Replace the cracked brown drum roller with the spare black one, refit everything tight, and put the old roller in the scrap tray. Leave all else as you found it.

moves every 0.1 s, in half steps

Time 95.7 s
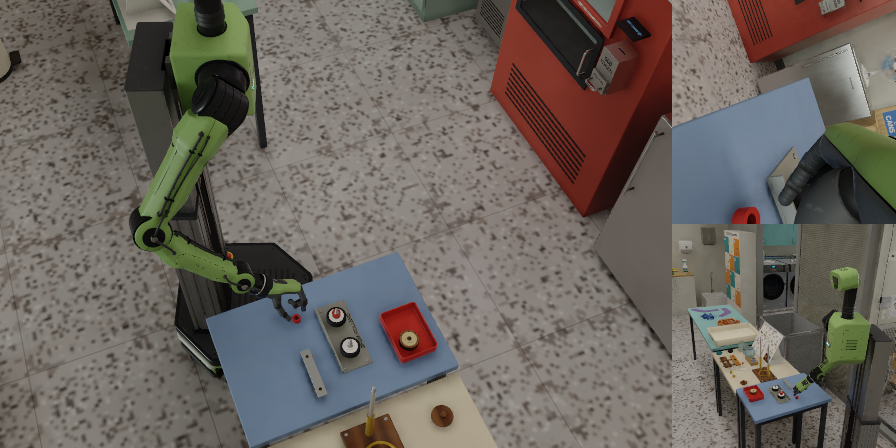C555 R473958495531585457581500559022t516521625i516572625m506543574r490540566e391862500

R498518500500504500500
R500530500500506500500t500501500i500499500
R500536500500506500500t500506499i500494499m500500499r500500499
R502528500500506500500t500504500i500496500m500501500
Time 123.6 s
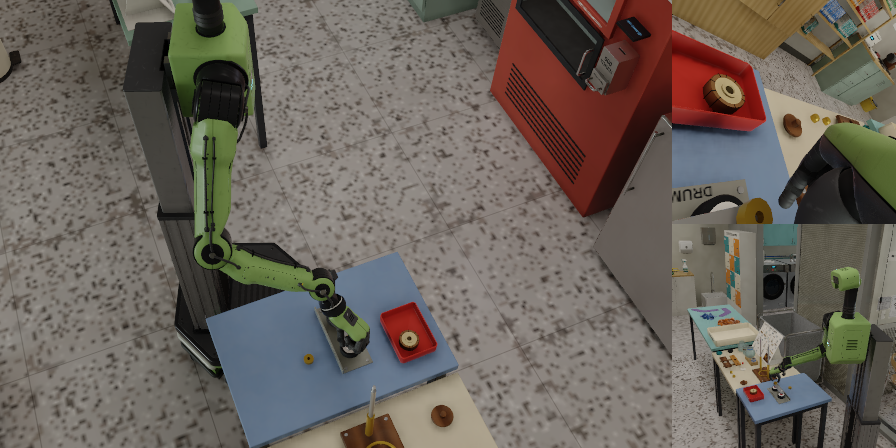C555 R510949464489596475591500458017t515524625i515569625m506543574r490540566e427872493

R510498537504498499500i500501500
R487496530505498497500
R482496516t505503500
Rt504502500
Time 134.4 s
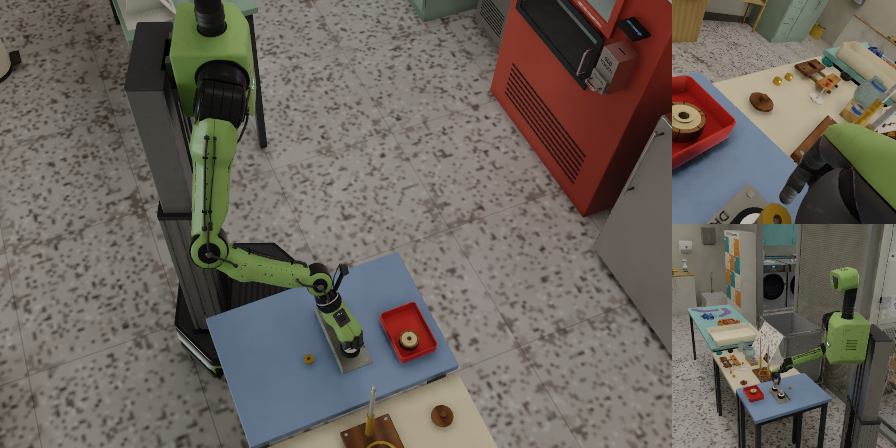C555 R510948470504600502561499421024t514520624i515574625m507543573r490540565e424872494

R500472502489476506500
R497468503486472507500i500501500
R492474500484468507500
R484484498486468507500
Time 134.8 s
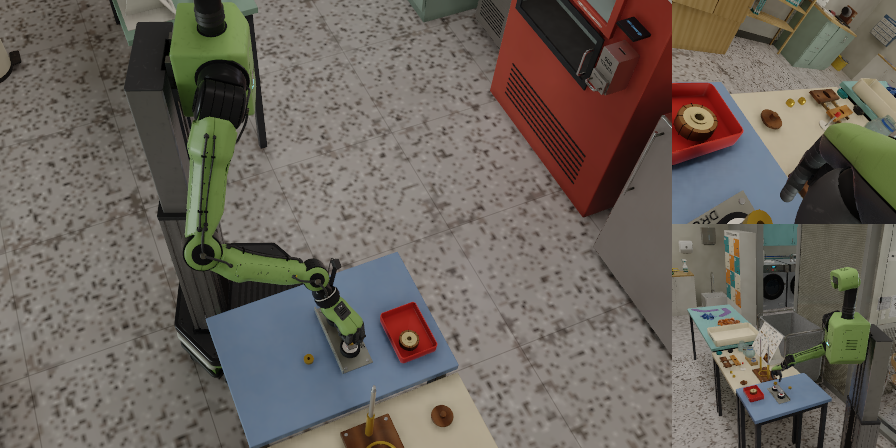C555 R508943469500600492577495436026t515519624i515575625m507543574r490540566e421868490

R476496497488468508500
R470506497489466506500
R464514494490466506500
R461516493490466506500
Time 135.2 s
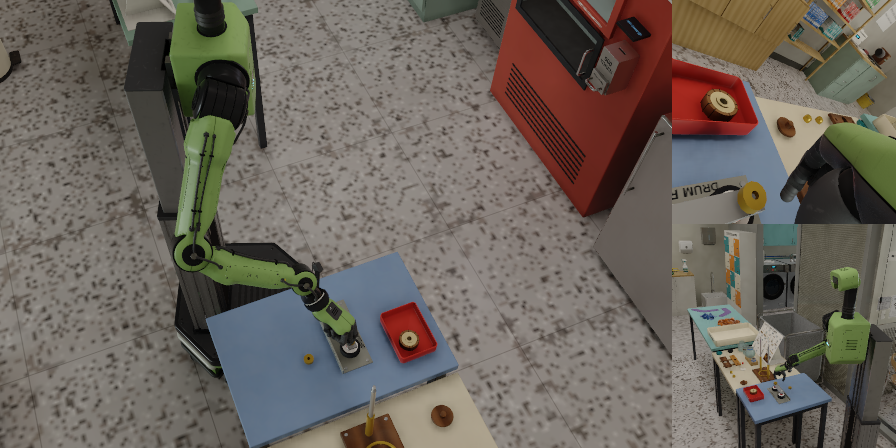C555 R502944468498599483590494456026t515519624i515575625m507543574r490540566e416864486

R461516493490466506500
R461518493491466504500
R459518493491466504500
R457518492491464504500
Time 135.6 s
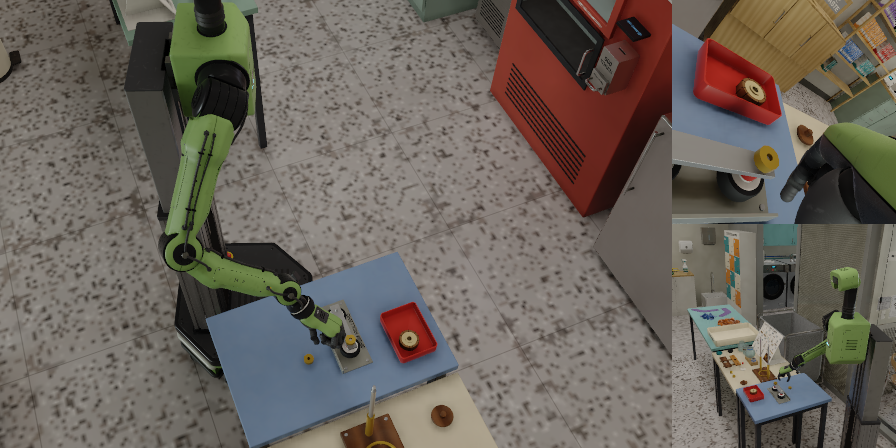C555 R493948466500597476598496480026t515519624i515575625m507543574r490540566e411859484

R455518492491464504500
R455518492491466502500
R457522492489466502500
R462528494487468503500
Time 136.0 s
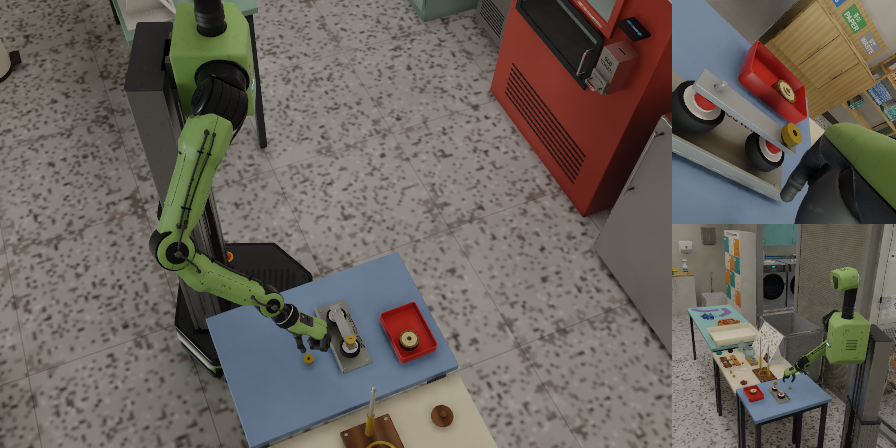C555 R485952464505595469600497506026t515519624i515575625m507543574r490540566e407856483

R470532497483472502500
R484532500483476502500
R493524503487484501500
R498512502494492501500
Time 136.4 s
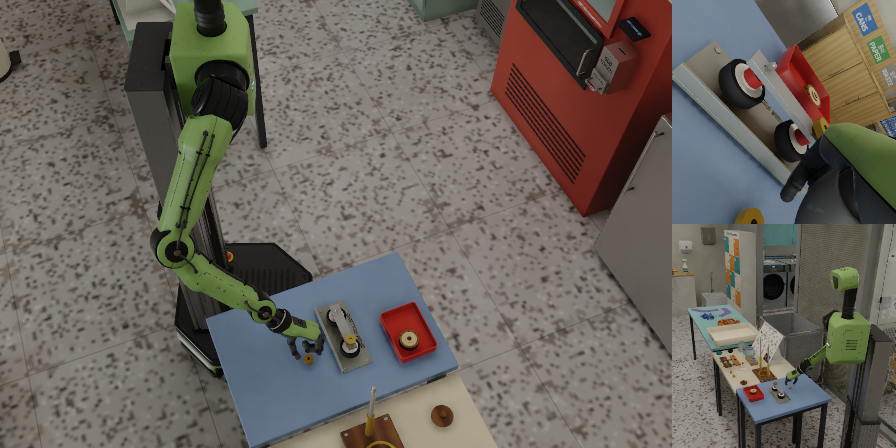C555 R482958463509592461598500521026t515519624i515575625m507543574r490540566e406859487

hold
hold
hold
R500514502500504500500
R500530502500506500500t500504500i500496500
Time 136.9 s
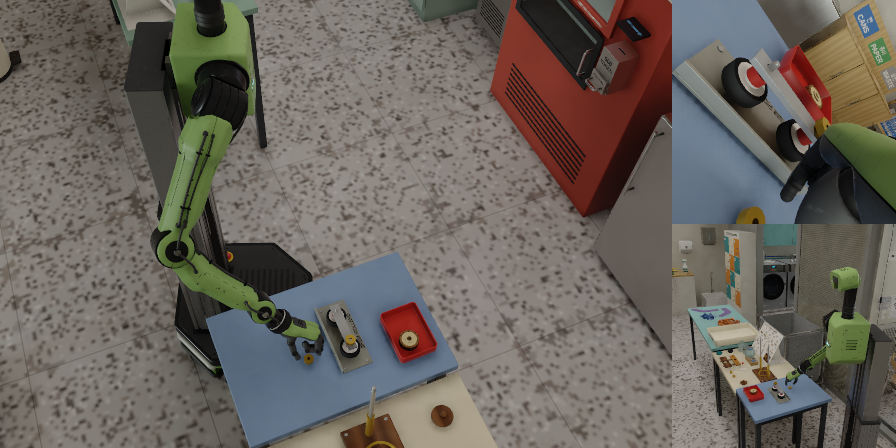C555 R482958463509591460598500521026t515519624i515575625m507543574r490540566e406861488

R500536502500508500500
R500532500500506500500t501508499i501492499m500500498r500500498
R500520500t500501500i500498500m500501500r500501500
R500506500500502500500t500506499i500493499m500500499r500500499
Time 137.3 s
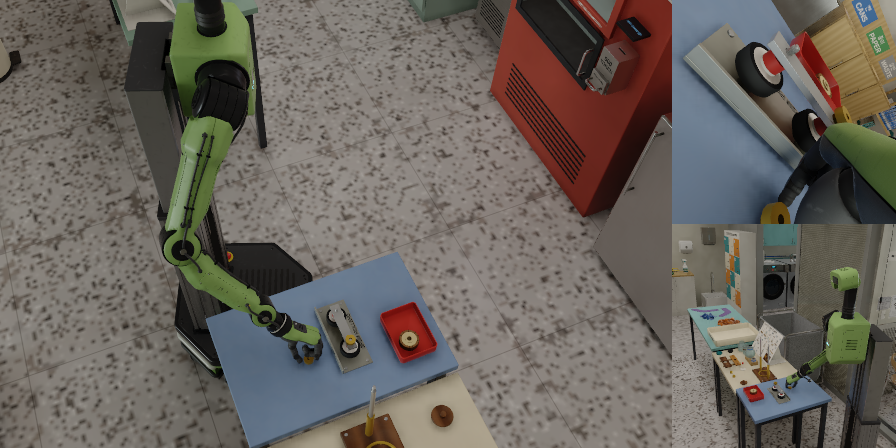C555 R481965463507591460599500517017t515525624i516569625m507543573r490540565e408866492

Rt499498500i499502500m500500501r500500501
Rt500502500i500498500
Rt500502501i500497501
Ri500497501
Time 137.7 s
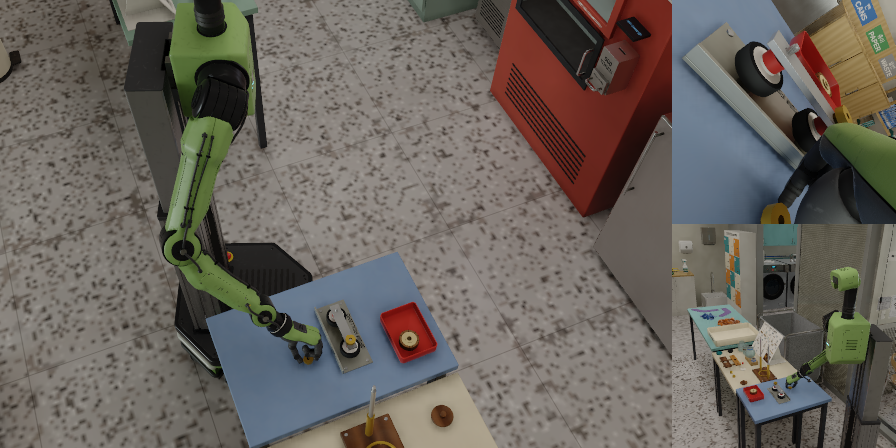C555 R481965463507592460599500516015t515525624i515568625m507543574r490540566e408866492

Rt500504500i500495500
R500500500t500501500i500497499
Rt500506499i501492498m500500499r500500499
Rt501512497i502487496m500500497r500500497
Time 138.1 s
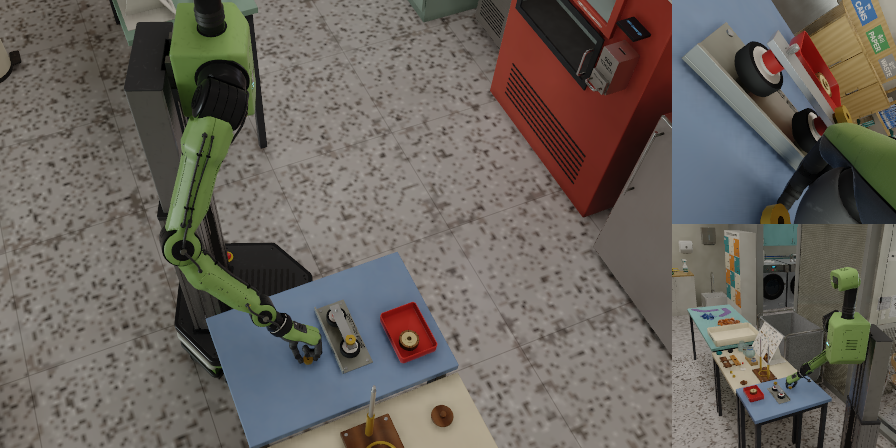C555 R481965463507591460599500516013t515527625i515566626m507543574r490540566e408866492

Rt501515496i502486496
Rm500500497r500500497
Rt501515496i502486496m500500497r500500497
Rm500500497
Rt502515496m500500497r500500497
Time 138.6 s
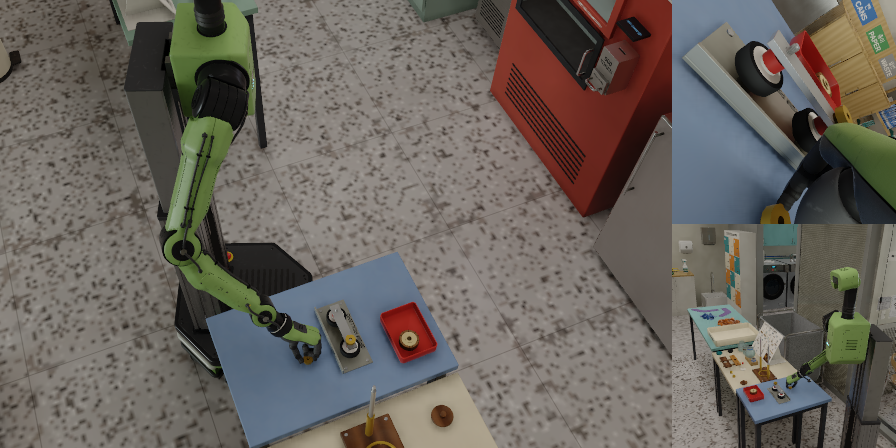C555 R481965463507591460599500516011t515528624i515564625m507543568r490540561e408866492

hold
R500496500m500500497r500501497
R500480500500498500500
R503462505500494500500m500500497r500501498
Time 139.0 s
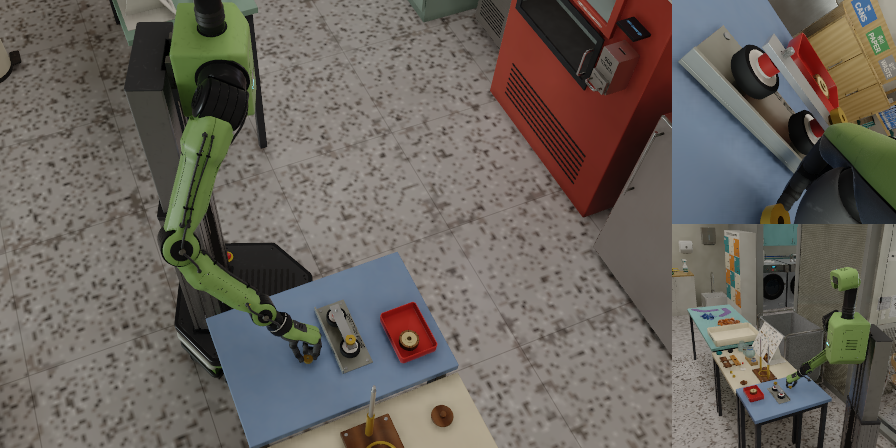C555 R482962463507592460599500517011t515528624i515564625m507543565r490541557e408865491

R513448523500492502500
R527442545500492502500m500501498r500501499
R539444564498490502500
R545452574496492501500
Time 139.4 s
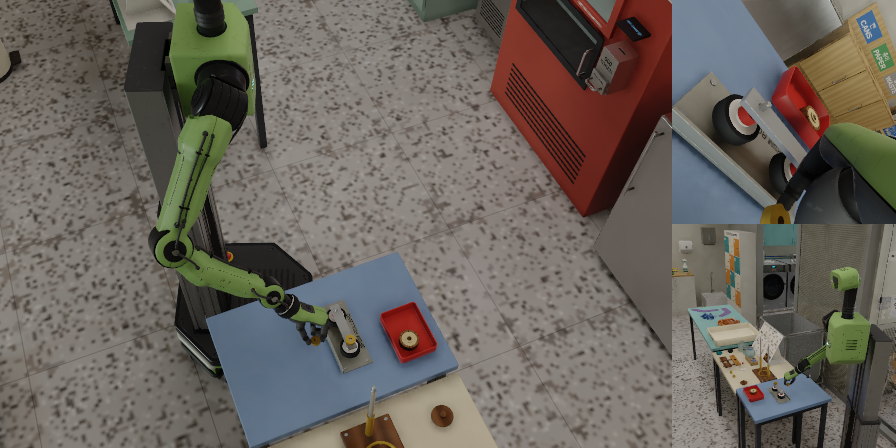C555 R488951473509591460597501523011t515528624i515564625m507544563r490542556e405859487

R544456577496494501500
R546456578498496500500
R545460576500498498500
R542468569
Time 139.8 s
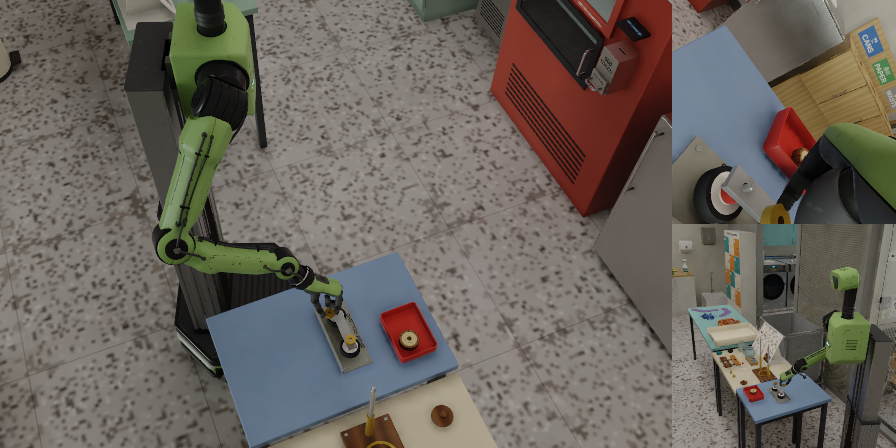C555 R496944487510591459597501525011t515528624i515564625m507544563r490542556e405864492

R528494547500500498500
R515518526
R504522509
hold
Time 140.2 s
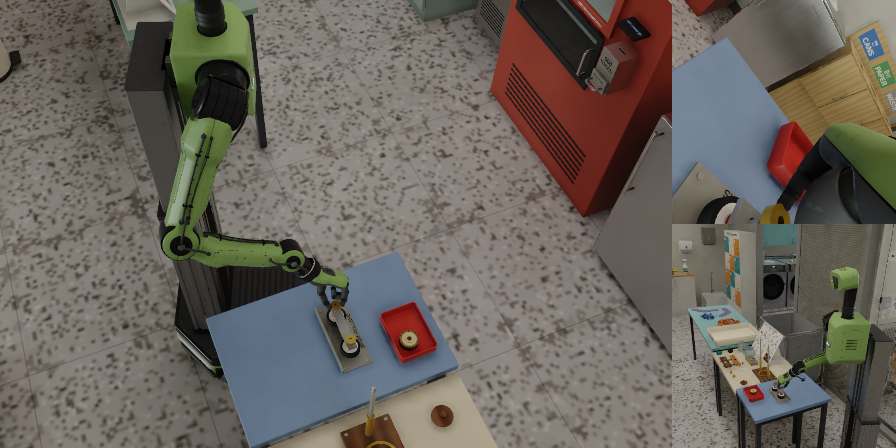C555 R501945494510591459597501525011t515528624i515564625m507544563r490542556e406870499

hold
hold
R500504502504506499500
R502510502508510500500
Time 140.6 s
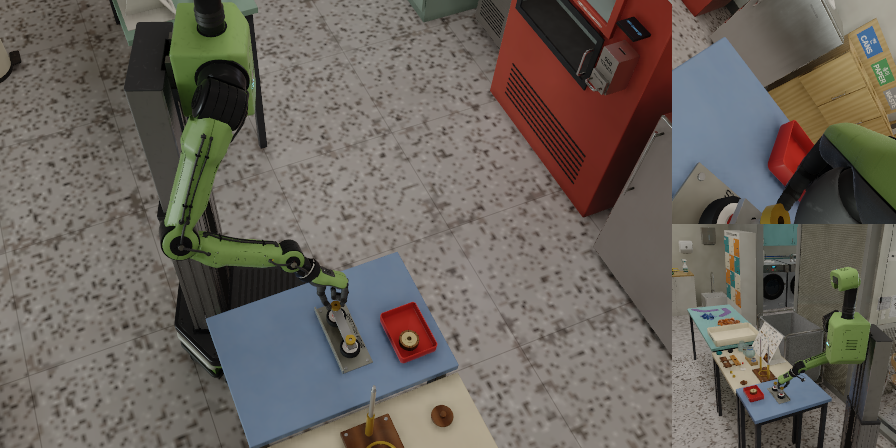C555 R500946494510591461597500523011t515528624i515564625m507544563r490542556e406870499

R502514500
R502514500502504500500
R500510500
hold
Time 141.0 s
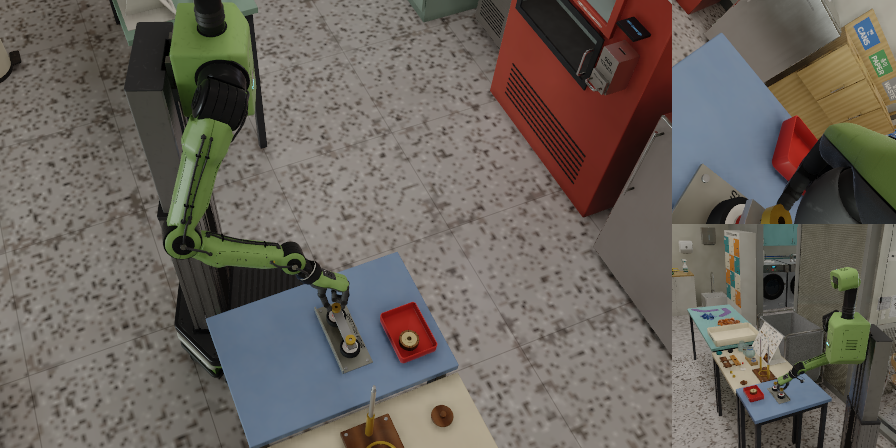C555 R501948494508592462598500520011t515529624i515564625m507544563r490542556e407871501

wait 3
Rt502511497i502489497r500501499
Rt501504499i501496499r500501500
Rt500499500i500501500r500499500
Rt500498500i500502500r500499501
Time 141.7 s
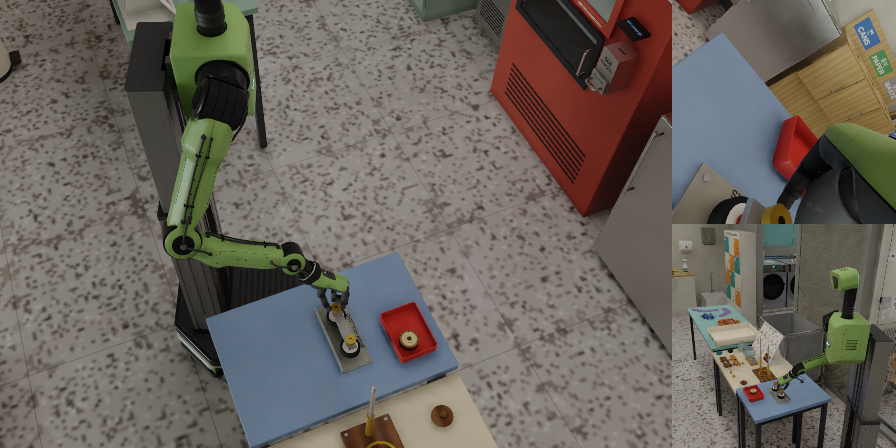C555 R501948494508592462598500520013t514527624i515566626m507544563r490542556e407871501

Rt500496500i500503500
Rt500496500i500503500
hold
Rm500499504r500499503
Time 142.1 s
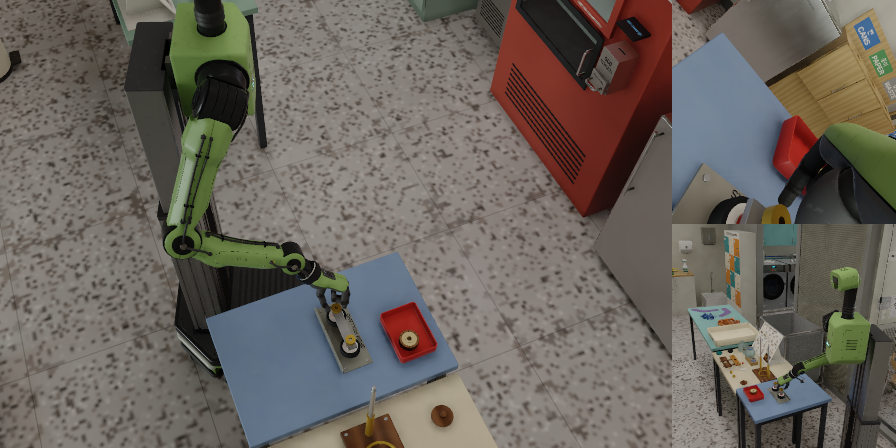C555 R501948494508592462598500520018t514524624i515570626m507544563r490542557e407871501

Rm500499506r500499505
R500500498506510501500m499501507r500499505
R503500497512520501500m499500506r500499506
R503500497514526501500t501500500m500500502
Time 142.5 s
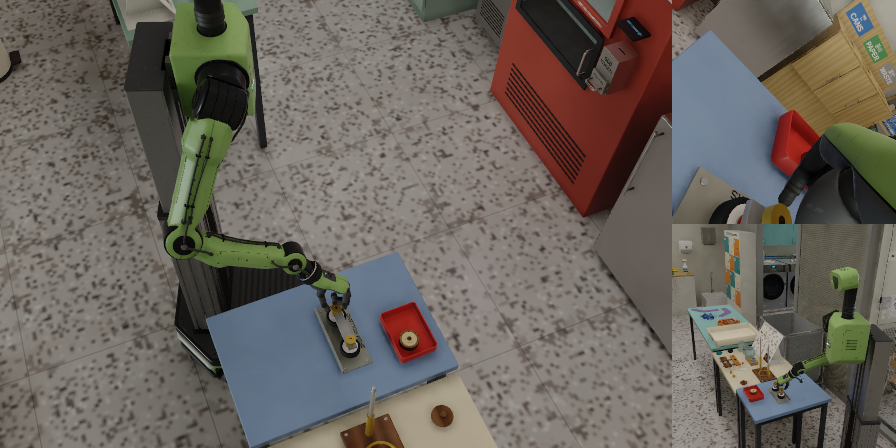C555 R501948494505594466599499511019t514523624i515570626m506544571r490540564e408872501

R501500496516528502500m500500502
R503500497514528501500m500500502r500500501
R501500496512524501500r500500501
R490500500508514500500m500500502
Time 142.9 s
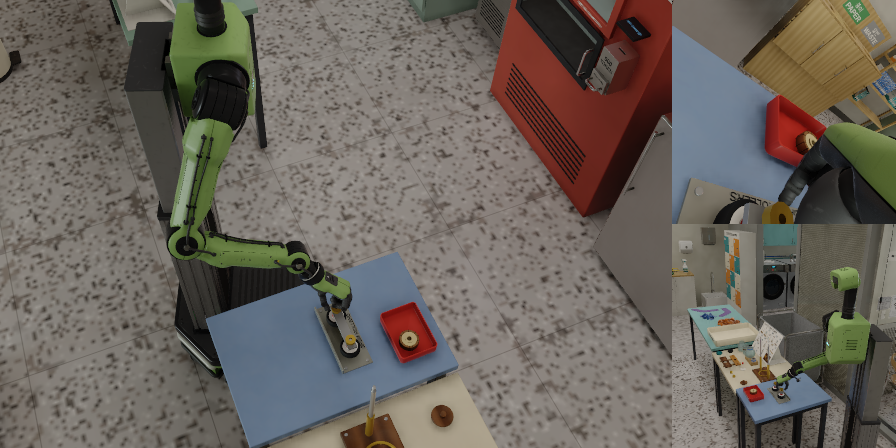C555 R500949493499597476600500493018t515523624i515570626m506543573r490540566e409872501

R478500497
R472500479
R480502463498502502500i500496499m500500501
R518502467494504501500i500492498
